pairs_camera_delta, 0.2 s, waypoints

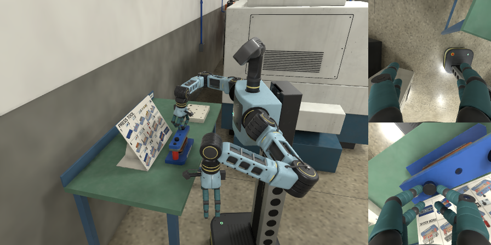R -23 19 1529, -5 85 53, -68 36 -64, 23, tips 19 -20 131, 19 20 132, -19 17 131, -19 -17 131. L 89 268 888, 3 88 47, -1 -47 88, 112, tips 19 66 131, 19 -66 131, -19 -66 131, -19 66 131. Base. Camera 1738, -3 -88 -47

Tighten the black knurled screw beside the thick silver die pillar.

R: position x=+2 y=+0 z=+1 rotation rx=+0.3 ry=+7.3 rz=+3.8 grip=-18 thumb thumb_x=+0 thumb_y=+19 thumb_z=-9 index index_x=+0 index_y=-29 index_z=-14 middle middle_x=+0 middle_y=-25 middle_z=-13 ring ring_x=+0 ring_y=+25 ring_z=-13 | L: position x=+0 y=+0 z=+0 | base forward=+0 left=+0 turn_left=+0.0
